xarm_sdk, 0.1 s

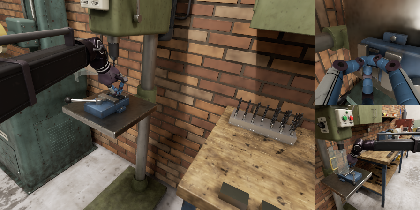R 971 -378 103, 42 -40 -82, -16 85 -50, 0, tips 0 -6 145, 5 3 146, -7 4 147. Camera 195 -340 436, 86 -25 -45, -23 -97 10
arm.set_servo_cartesian([970.7, -378.3, 102.6, -148.6, 17.2, -159.4])
arm.set_gripper_position(0)
arm.move_thumb(0.0, -5.8, 145.4)
arm.move_index(5.3, 2.5, 145.9)
arm.move_middle(-6.8, 4.5, 146.7)

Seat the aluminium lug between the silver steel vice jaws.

arm.set_servo_cartesian([974.5, -377.8, 97.2, -150.9, 16.0, -160.5])
arm.set_gripper_position(195)
arm.move_thumb(0.0, 17.4, 129.2)
arm.move_index(-23.4, -13.2, 119.2)
arm.move_middle(24.7, -14.5, 118.3)
